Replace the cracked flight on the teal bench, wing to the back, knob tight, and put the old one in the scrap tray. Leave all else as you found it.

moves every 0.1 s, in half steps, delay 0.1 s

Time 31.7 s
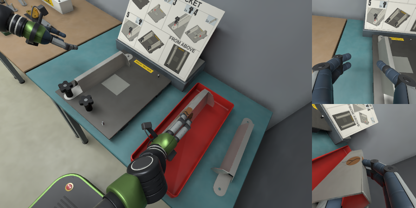C555 R540619317561502580530407479000t500494641i512504643m488502642e453566213 L429613390546567558579500439059t500539645i512462647m488462646e374568283

R511570501
R501566497
R497556497
R497542499496500499500
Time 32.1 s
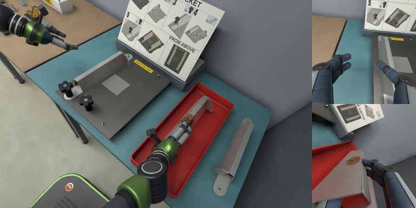C555 R542631318561502579530407479000t500494641i512504643m488502642e459568219 L429613390546567558579500439059t500539645i512462647m488462646e374568283

R497528499489500499500
R495518497479500501500
R494512496473500502500
R494512494468502506500
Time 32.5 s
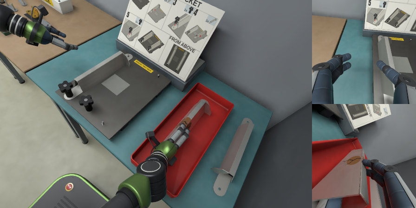C555 R542636318561508579530406486000t500494641i512504643m488502642e462568221 L429613390546567558579500439059t500539645i512462647m488462646e374568283

R496514493472504509500
R497514492476504510500t500520488i500484490
R497512492484504509500
hold
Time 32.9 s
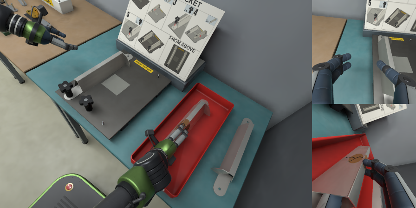C555 R541639317561523576534406500000t500494642i512505643m488502642e461568220 L429613390546567558579500439059t500539645i512462647m488462646e374568283

R499504496495502504500
hold
hold
hold
Rt500514493i500487494m500494497
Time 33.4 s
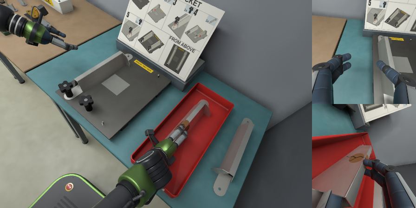C555 R541640317561525575536407502000t500494642i512506643m488502643e461568221 L429613390546567558579500439059t500539645i512462647m488462646e374568283

R499500498495502504500t500504498i500496498m500498499
Rt500499500i500501500m500501500
R499498498493500504500t500498500i500502500m500503500
R496494493488498508500t500498499i500504500m500504500
R491492484482496514500t500496500i500505501m500506501
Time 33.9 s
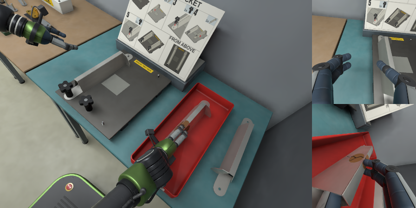C555 R541641317561528575537407504000t500491642i512507643m488503643e462568221 L429613390546567558579500439059t500539645i512462647m488462646e374568283

R478492471471494522500t500490501i500509502m500514502
R467494458466496526500t500487503i500510503m500513503
R458494444468498523500t500487503m500511503
R454492437475498519500t500495502i500505502
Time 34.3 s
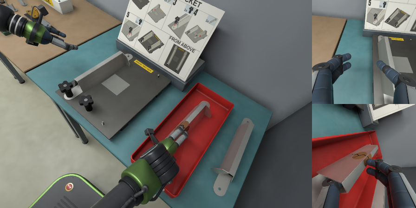C555 R538640313555544571546413518016t500482644i512515645m488515644e460568219 L429613390546567558579500439059t500539645i512462647m488462646e374568283

R453480435484500514500t500500501i500503501m500503501
R462464441489500510500
R481446447490500508500t500502500
R509436451491500505500i500501500m500501500
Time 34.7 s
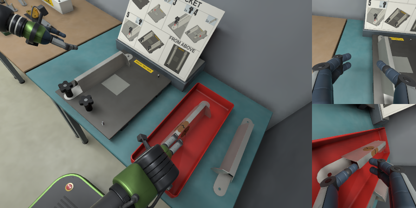C555 R531638302550557565554421528026t500477646i512520647m488520646e454566213 L429613390546567558579500439059t500539645i512462647m488462646e374568283

R553448449492498501500
R591466445493498498500
R620482442494498496500
R632488442496498495500
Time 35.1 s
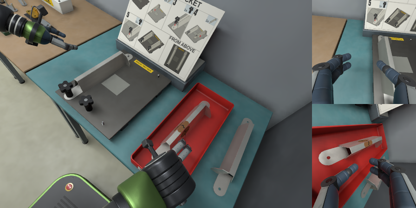C555 R534629295548561563555423532026t500478646i512521647m488521646e451566215 L428613390546567558579500439059t500539645i512462647m488462646e374568283

R636490439496498493500
R634492439496498493500
R624500442496498495500
R613510446
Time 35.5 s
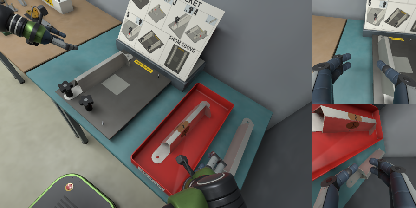C555 R559627284549561562552422536026t500478646i512521647m488521646e461568225 L429613390546567558579500439059t500539645i512462647m488462646e374568283

R589514458497500499500
R563514469
R536508482
R514504491
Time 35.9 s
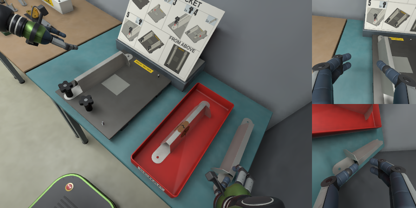C555 R576629276549561562551422537026t500478646i512521647m488521646e475568229 L429613390546567558579500439059t500539645i512462647m488462646e374568283

hold
hold
hold
hold
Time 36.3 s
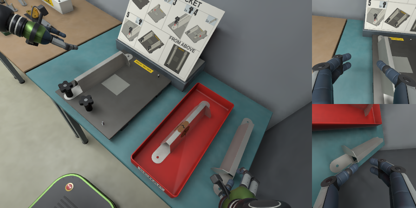C555 R578630275549562562551422537026t500478646i512521647m488521646e476568229 L429613390546567558579500439059t500539645i512462647m488462646e374568283

hold
hold
R498500501
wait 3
R503512501501500497500 L504492511511508503500t500496500i500504500m500504500
R506528506503500497500 L513484525523518505500t500488500i500512500m500512500
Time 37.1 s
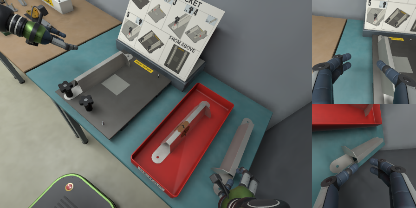C555 R578630276549562562551422537026t500478646i512521647m488521646e476568229 L429613390546567558579500439059t500539645i512462647m488462646e374568283

R511546515507500496500 L524470547541536510500i500512500
R518556523509498495500 L535460562555550513500t500488500i500512500m500512500
R526548536508498493500 L545454565566562514500t500496499i500503499m500503499
R534532546508498493500 L551452559570568515500t500487496i500511497m500510498
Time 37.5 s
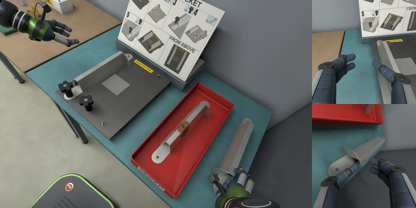C555 R580637278550559564549420535026t500478646i512521647m488521646e479567230 L432608396553557563567517428036t500527645i512474647m488474646e375568290

R536514553511500490500 L552456542570572513500t500498500i500502500m500501500
R537506555517498488500t500505500i500496500m500496500 L549462528569574511500t500489497i500510498m500509498
R536502551527498480500i500495500 L545472510564578510500t500503502i500499501m500500501
R532500546536496475500t500505500i500495500m500495500 L541480497562580509500t500495499i500504499m500505499
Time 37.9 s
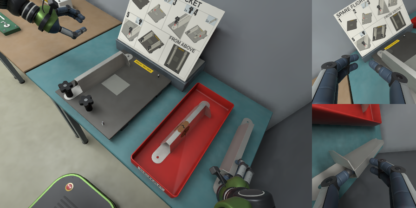C555 R586641287553551568545416530024t500479646i512520647m488520646e487566232 L442601405574538556532553421022t500519644i512480646m488479645e378567303

R523502532536498475500t500504500i500496500m500495500 L535490480557580507500t500505503i500497502m500497502
R515502520529498480500t500507498i500496499m500496499 L529498467552582504500m500498501
R507502508517500488500t500516493i500488496m500489496 L519508454545582502500i500497501
R501498502508500493500t500525487i500480492m500481492 L509514444542584501500t500502500
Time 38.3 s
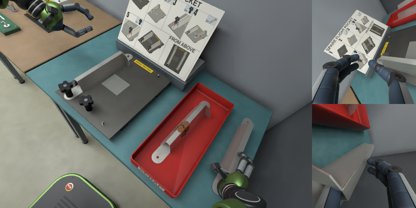C555 R591641293556532576534407515014t500484646i512515647m488515646e493564234 L448598403591527532500576435020t500519645i512481646m488481646e380564314

Rt500526485i500479490m500479491 L495522432537586496500
R499496498t500519489i500486493m500488495 L484526425532586494500
Rt500514493i500488495m500495498 L471528419525584492500
Ri500489495 L466528421520580489500
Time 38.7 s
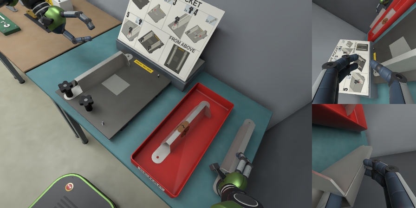C555 R592641294557526578530405509000t500494641i512507644m488503642e494564234 L450602391596523485473590466025t500522645i512479647m488479646e382561322

L467522433513566489500
Ri500488495 L473516450510548491500
L482508470505528496500
hold
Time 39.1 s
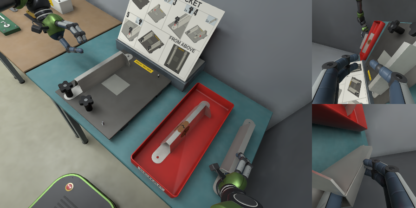C555 R592642294557525578530405509000t500494642i512507644m488504642e494564234 L444606379584521450469594487025t500522645i512479647m488479646e384559326

hold
hold
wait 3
R499494498
hold
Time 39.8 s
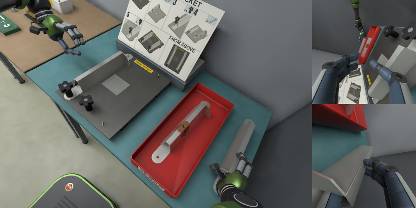C555 R592641294557525578530405509000t500494642i512507644m488504643e494564234 L443607377581521446468594490025t500522645i512479647m488479646e384559327

Ri500487494m500496499
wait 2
R499496498t500519489i500484492m500492497
R499492498502502499500t500521487i500482490m500490495
R501488497507502496500t500522486i500481490m500489495
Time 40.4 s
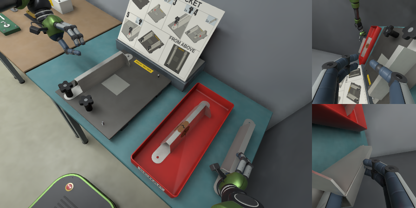C555 R592641294557525578530405509000t500494642i512506644m488503643e494564234 L443607377581521446468594490025t500522645i512479647m488479646e384559327

R501486497510502492500t500523486
R501484497516502491500
R502484499522500491500
R502482499528500495500
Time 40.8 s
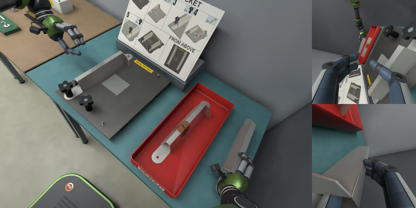C555 R592639294559518579526403503000t500495642i512506644m488503643e494564233 L443607377581521446468594490025t500522645i512479647m488479646e384559327

R501478497531500498500
R501464497526500502500
R499450496520500502500
R497428499513500500500
